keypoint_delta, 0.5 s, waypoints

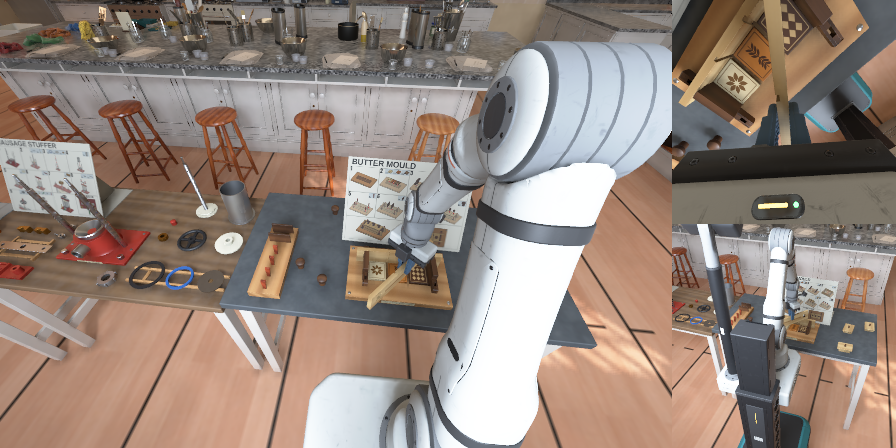R 189 615 424, 0 100 0, 68 0 -73, 12. Base. Camera 1563, 0 72 69, 100 0 0

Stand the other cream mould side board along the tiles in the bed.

R498502478520499498479499503 B500500500
